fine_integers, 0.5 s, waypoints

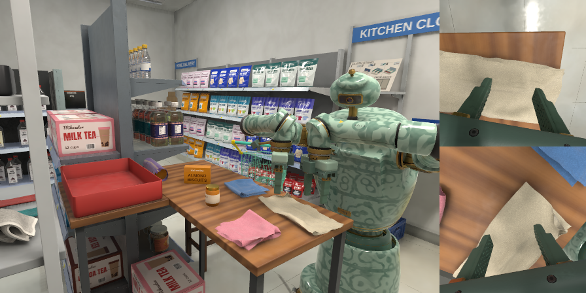R 567 -19 75, 0 -1 -100, -75 -66 0, 61. L 512 85 66, 1 1 -100, 24 97 1, 60. Base. Camera 1204 545 374, -57 -80 -20, -82 58 2
56746,-1949,7465,28594,-12880,76,6072,51241,8531,6559,3772,31099,112,6006,0,0,0

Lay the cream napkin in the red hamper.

58451,3085,4735,31142,-3847,104,6072,49550,6115,4533,3045,31166,78,6306,0,23,1
